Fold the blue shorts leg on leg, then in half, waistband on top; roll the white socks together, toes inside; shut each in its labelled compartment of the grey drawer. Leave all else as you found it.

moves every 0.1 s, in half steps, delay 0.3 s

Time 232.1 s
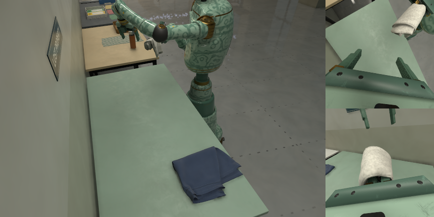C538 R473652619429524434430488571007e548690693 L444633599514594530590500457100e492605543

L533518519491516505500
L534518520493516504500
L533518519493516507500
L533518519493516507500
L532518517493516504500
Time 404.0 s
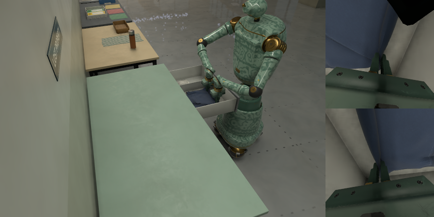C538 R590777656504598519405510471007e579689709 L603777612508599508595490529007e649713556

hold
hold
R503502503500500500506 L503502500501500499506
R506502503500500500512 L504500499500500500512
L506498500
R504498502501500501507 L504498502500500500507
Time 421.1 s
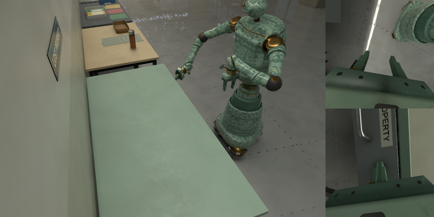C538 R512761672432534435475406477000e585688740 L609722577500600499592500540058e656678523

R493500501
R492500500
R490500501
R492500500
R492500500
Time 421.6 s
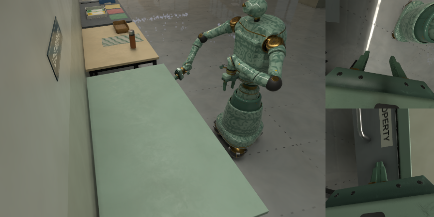C538 R510761672432534435475406477000e584689738 L609722577500600499592500540058e656678523

R492500500
R490500501
R500500500500500500500
R499500501
hold
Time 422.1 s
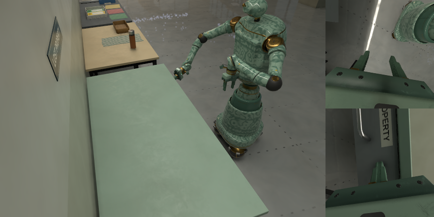C538 R509761671432534435475406477000e584689737 L609722578500600499592501540058e656678523

hold
hold
hold
R514500506
R529500511
R538500512
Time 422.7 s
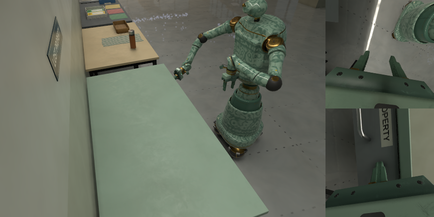C538 R509761672432534435475406477000e584689737 L609722578500600499592500540058e656678523

R539498511500500500510
R542500511500500500506
R543498512499500501519
R543496512
R546498512500500500526
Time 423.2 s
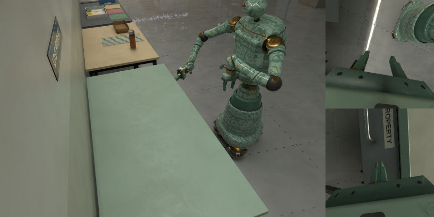C538 R517762674432535435475406477010e587688744 L609722578500600500592500540058e656678523

R545498514
R545496514500500500540e513490523
R545494514500498500540
R545494514500498500525
R545496514
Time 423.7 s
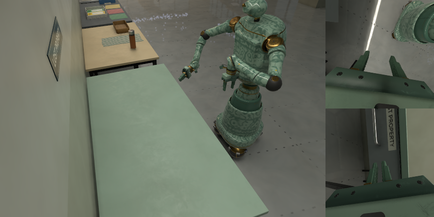C538 R529761678432534436475406477028e592688752 L609722578500600500592500540058e656678523

R545494514499500501515
R543492515
R540492515500500500514
R540494512
R538494512500500500513
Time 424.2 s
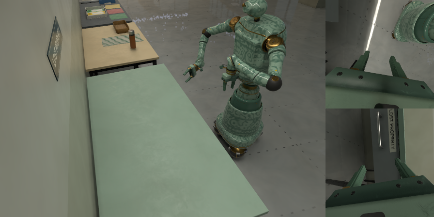C538 R542760682432534435475406477083e597685759 L609722578500600500592500540058e656678524

R536492513
R532492512
R519496507
hold
hold
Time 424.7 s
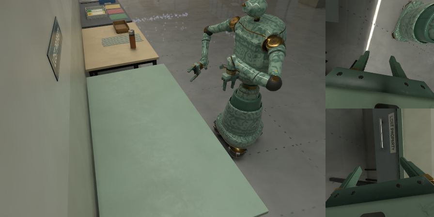C538 R551758686432534436475406476110e602683765 L609722578500600500592500540058e656678523

hold
hold
hold
hold
hold
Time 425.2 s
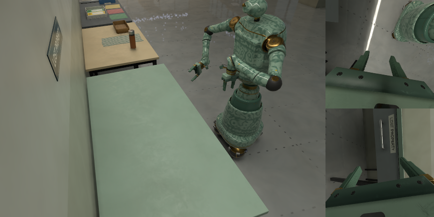C538 R554758686432534435475406477110e603683766 L609722578500600499592500540058e656678523

hold
hold
hold
hold
hold
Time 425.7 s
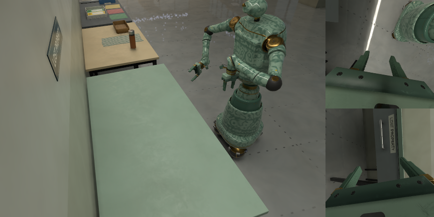C538 R554758686432534435475406477110e603683766 L609722578500600499592500540058e656678523

done
